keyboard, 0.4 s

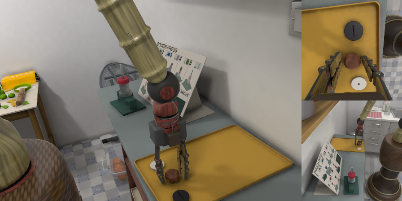R 3 539 618, 0 100 1, -94 1 -34, 53. Camera 574, -5 43 90, 99 11 0

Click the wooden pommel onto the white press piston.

> x23
